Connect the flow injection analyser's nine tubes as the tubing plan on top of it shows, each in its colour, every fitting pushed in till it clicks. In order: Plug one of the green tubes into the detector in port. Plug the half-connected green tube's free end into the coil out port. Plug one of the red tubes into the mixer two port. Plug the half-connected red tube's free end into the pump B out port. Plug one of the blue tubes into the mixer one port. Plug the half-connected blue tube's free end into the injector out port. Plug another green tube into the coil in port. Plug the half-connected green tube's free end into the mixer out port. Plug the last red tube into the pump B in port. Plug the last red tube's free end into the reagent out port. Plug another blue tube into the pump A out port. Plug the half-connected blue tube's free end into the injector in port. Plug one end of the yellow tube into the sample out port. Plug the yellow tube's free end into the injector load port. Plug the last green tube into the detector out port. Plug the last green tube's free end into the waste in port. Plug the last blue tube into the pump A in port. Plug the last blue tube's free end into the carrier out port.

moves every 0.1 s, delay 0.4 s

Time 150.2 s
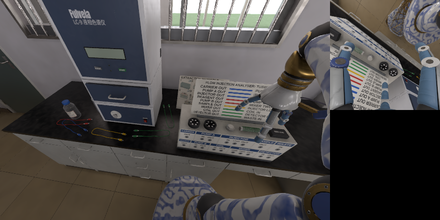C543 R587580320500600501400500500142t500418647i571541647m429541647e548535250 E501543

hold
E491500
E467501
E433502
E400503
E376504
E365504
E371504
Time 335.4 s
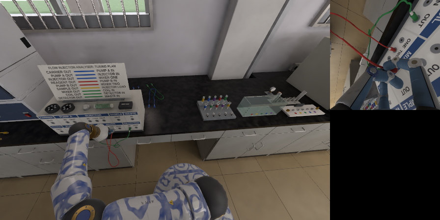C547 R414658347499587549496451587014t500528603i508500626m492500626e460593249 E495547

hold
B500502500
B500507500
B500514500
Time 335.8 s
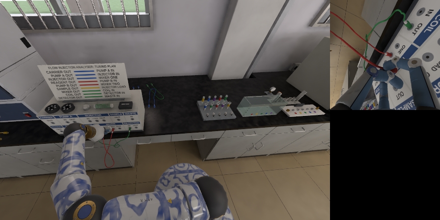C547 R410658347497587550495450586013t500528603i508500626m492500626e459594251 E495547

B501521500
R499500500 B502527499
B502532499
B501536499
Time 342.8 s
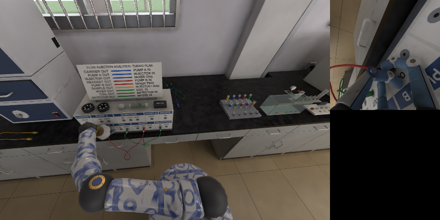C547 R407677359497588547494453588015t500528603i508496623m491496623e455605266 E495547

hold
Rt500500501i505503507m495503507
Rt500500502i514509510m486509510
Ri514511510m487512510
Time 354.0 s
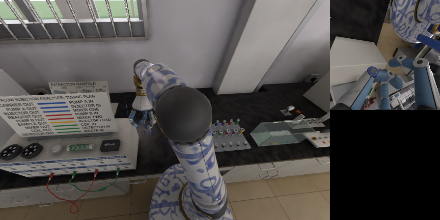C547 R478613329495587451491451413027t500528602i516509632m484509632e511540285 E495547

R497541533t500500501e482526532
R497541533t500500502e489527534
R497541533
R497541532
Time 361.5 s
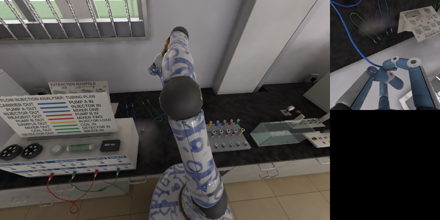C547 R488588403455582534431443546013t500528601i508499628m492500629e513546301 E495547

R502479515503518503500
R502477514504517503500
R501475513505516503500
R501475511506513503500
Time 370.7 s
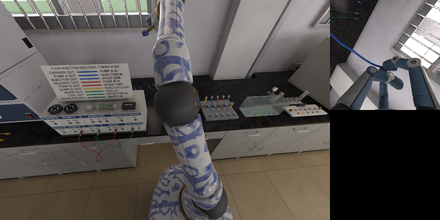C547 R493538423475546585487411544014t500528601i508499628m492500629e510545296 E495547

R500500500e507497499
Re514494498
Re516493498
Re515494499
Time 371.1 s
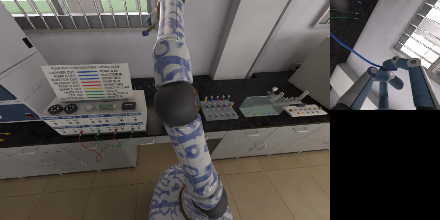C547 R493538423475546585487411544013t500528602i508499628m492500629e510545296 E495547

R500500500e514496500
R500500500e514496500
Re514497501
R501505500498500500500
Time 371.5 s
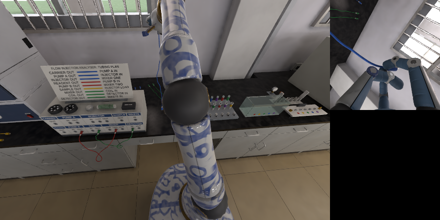C547 R493538423475545585487411544014t500528601i508499628m492500629e514543296 E495547

R501517502495500499500e506500503
R501528503493500498500e503501504
R503532501492501497500
R503532496491501497500
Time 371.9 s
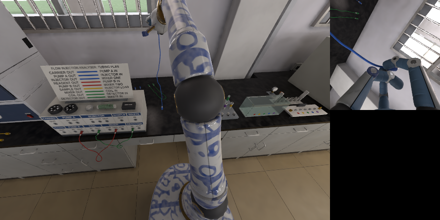C547 R493538423475545585487411544013t500528602i508499628m492500629e520541296 E495547

R502528490491500498500
R502524482491499498500
R501518474491499497500
R500515469491498497500
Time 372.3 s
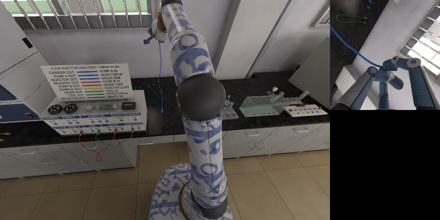C547 R494548424477553581485415551014t500528601i508499628m492500629e521542297 E495547

R500514466491498497500
R500513465491498497500
R500513465491498497500
R500513465491498498500
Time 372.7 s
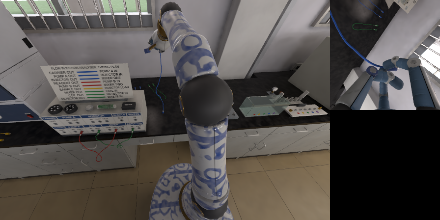C547 R494560415479565573481424562014t500528602i508499628m492500629e522540293 E495547

R500513465491498498500
R499514466492498497500
R498516467492498497500
R497518469492499497500
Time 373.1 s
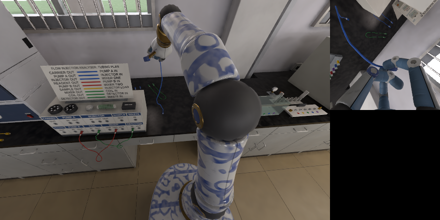C547 R494566400479574564476433570013t500528602i508499628m492500629e527536284 E495547

R496521469492499498500
R495523470493499498500
R494523472493500498500
R493524473494500498500
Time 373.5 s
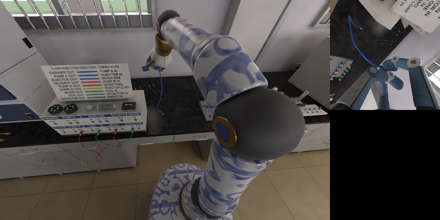C547 R494573385480581555472441576014t500528601i508499628m492500629e533534276 E495547

R494525473494499498500
R494524472494499498500
R494524472494500498500
R493524472494500498500
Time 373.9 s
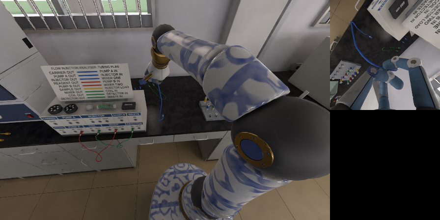C547 R492583372483586547470450581013t500528602i508499628m492500629e538533271 E495547

R494525472493499498500
R495523474494499498500
R495522476494500498500
R496517481495500498500
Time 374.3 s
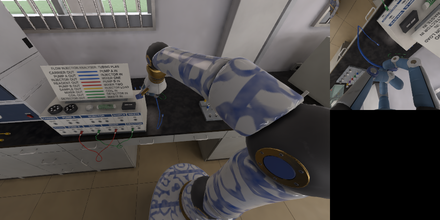C547 R489594360485590541468457584014t500528601i508499628m492500629e542533267 E495547

R498508491
hold
R500499500
hold
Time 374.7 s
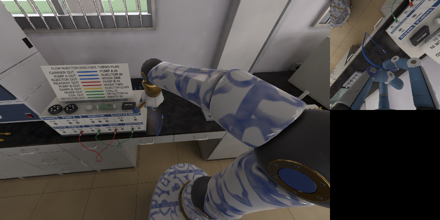C547 R487603350487593534467464587014t500528601i508499628m492500629e543533265 E495547

hold
hold
hold
hold
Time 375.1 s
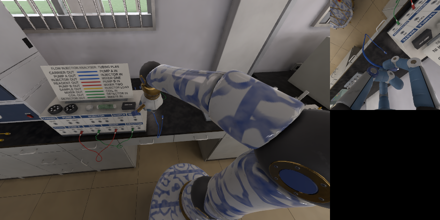C547 R487605348488594532466466588014t500528602i508499628m492500629e543533265 E495547

hold
hold
hold
hold
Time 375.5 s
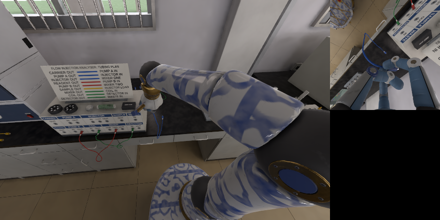C547 R487605348488594532466466588014t500528601i508499628m492500629e543533265 E495547

hold
hold
hold
hold
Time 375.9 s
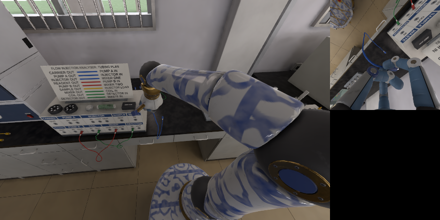C547 R487605348488594532466466588013t500528602i508499628m492500629e543533265 E495547

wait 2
R497493496499499500500
R493486492498498499500
R492483490497498499500
R492485491497498499500
R495491495498499499500
hold
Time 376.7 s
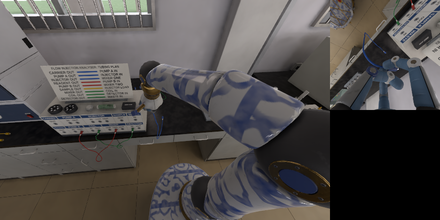C547 R486604347488594531466467588014t500528601i508499628m492500629e543533265 E495547

R500500500
hold
hold
hold
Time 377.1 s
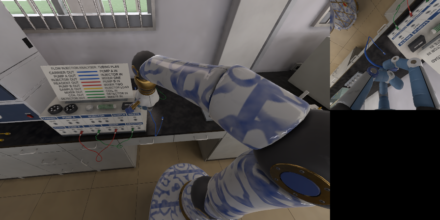C547 R483598344488595528463470588013t500528602i508499628m492500629e543533265 E495547

hold
hold
hold
hold
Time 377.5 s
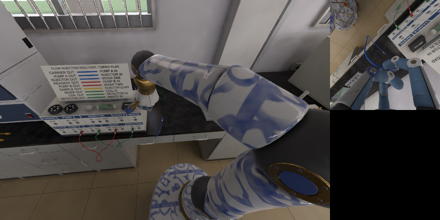C547 R483598344489596527463470588014t500528601i508499628m492500629e543533265 E495547

hold
hold
hold
hold
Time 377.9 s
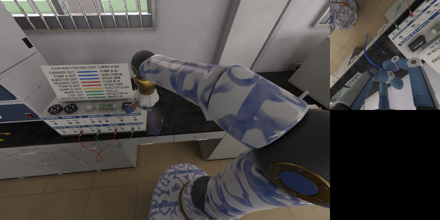C547 R483598344489596527463470588013t500528602i508499628m492500629e543533265 E495547

hold
hold
hold
hold
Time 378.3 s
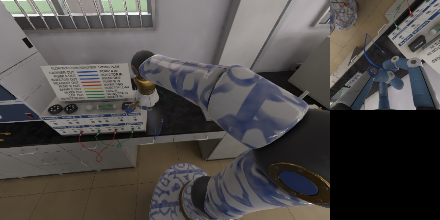C547 R483598344489596527463470588014t500528601i508499628m492500629e543533265 E495547

hold
R491507500
R481515501501501500500
R475520501502502501500
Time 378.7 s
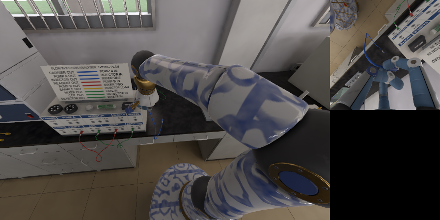C547 R483598344489596527463470588014t500528601i508499628m492500629e543533265 E495547

R473521501502502501500
R473521501502502501500
R471521501502502501500
R472521501503502502500
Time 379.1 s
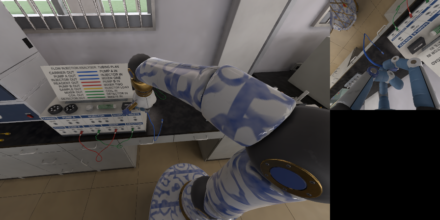C547 R479601344489595528463470588013t500528602i508499628m492500629e540533267 E495547

R472522500503502502500
R473522500502503501500
R472522501502503501500
R473522501503502501500
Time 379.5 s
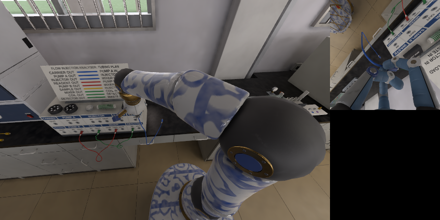C547 R468610344489595531467468588014t500528601i508499628m492500629e532534271 E495547

R473522500503503501500e474507506
R473523501503504501500e472509504
R473523501503504501500
R475524501503504501500
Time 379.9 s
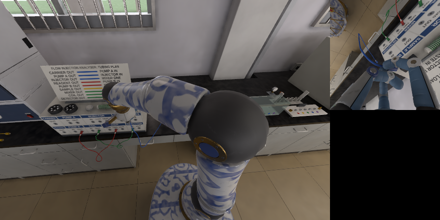C547 R455620345489593534471464589013t500528602i508499628m492500629e523536276 E495547

R474523500503504502500
R474524500503504501500
R474524501503504501500
R474524501503504501500
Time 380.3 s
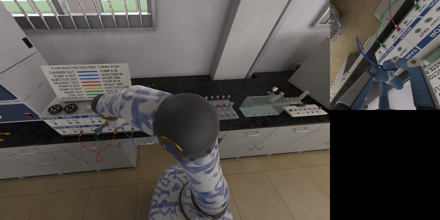C547 R444630345491592538476461589014t500528601i508499628m492500629e510539279 E495547

R474524500503504501500
R474523501503504501500
R474523501503504501500
R474524501503505501500
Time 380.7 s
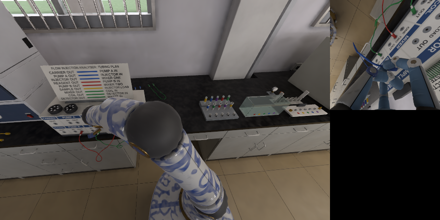C547 R433640346493590542482457588014t500528601i508499628m492500629e498546281 E495547

R475524500503505501500
R477522500503504501500
R480519500502503501500
R488511501
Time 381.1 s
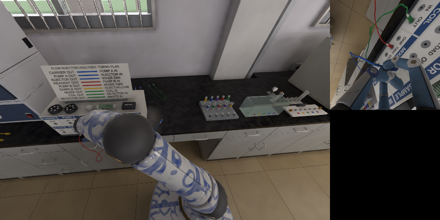C547 R421650346495589546488454588013t500528602i508499628m492500629e485555281 E495547

R496503500501500501500
R500499500
hold
hold
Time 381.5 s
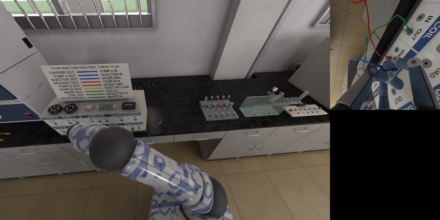C547 R411660346498587549494451587014t500528601i508499628m492500629e474565281 E495547

hold
hold
hold
hold
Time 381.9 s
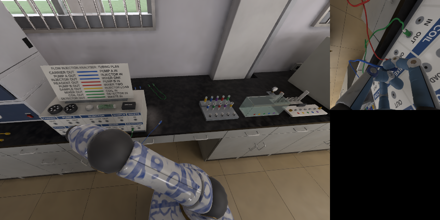C547 R410661346497587550495450586013t500528602i508499628m492500629e473566280 E495547

hold
hold
hold
hold
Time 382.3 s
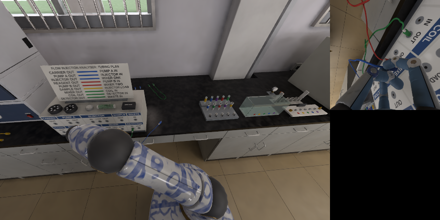C547 R410661346497587550495450586014t500528601i508499628m492500629e473566280 E495547

R496506505499500500500
R493513510498501500500
R492519513498501500500
R492521511498500500500
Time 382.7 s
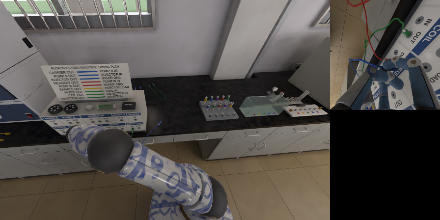C547 R410661346497587550495450586014t500528601i508499628m492500629e473566280 E495547

R494522509
R497522507
R499518505
R500513503
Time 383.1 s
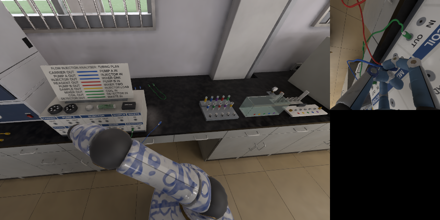C547 R408664349498587548495452587013t500528602i508499628m492500629e471571284 E495547

R500507501
hold
R501500500
hold
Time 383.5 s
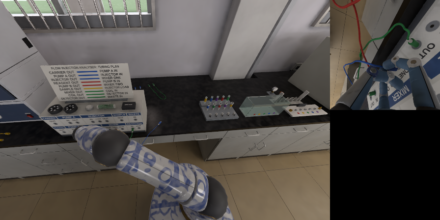C547 R406675353498588547495453588014t500528601i508499628m492500629e467578287 E495547

hold
R501499502
R501499504
R501500506
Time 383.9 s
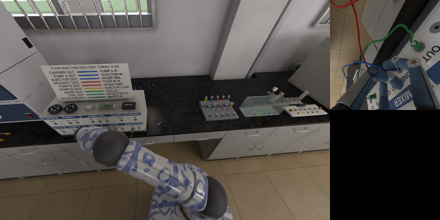C547 R406676353498588547495453588013t500528602i508499628m492500629e467579288 E495547

R502501506
R502502505
R502501505
R501500505
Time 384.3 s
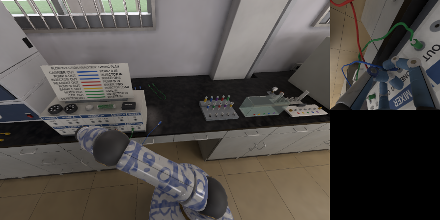C547 R406676354497588547495453588014t500528601i508499628m492500629e467579288 E495547

R500499505
R499498505
R498496505
R499496505
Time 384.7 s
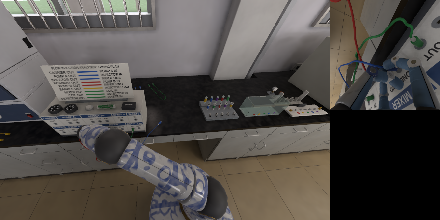C547 R407677356498588547495453588014t500528601i508499628m492499629e467580290 E495547

R500498505
hold
hold
hold
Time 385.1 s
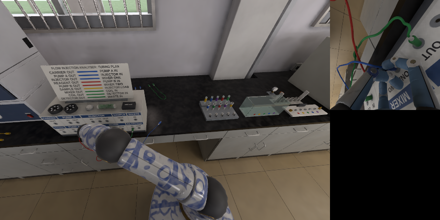C547 R406676358497588547495453588014t500528602i508497627m492498628e467581291 E495547

Rt500500501
hold
R500499505
R500499509
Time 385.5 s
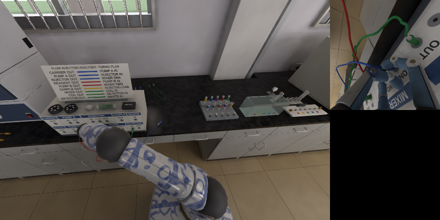C547 R406676358497588547495453588014t500528601i508496627m492497627e467581291 E495547

R501500511
R501500513
R501500513
R501500513
hold
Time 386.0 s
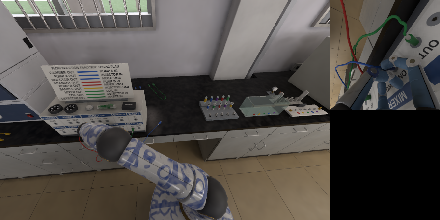C547 R406676359497588547495453588016t500528603i508495626m492495627e467581292 E495547

hold
R501500505
R500500500
R500500496
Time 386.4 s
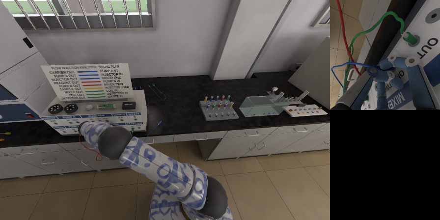C547 R406676361497588547495453588017t500529602i508493624m492493625e467582293 E495547

R501500494
R501500495
hold
hold
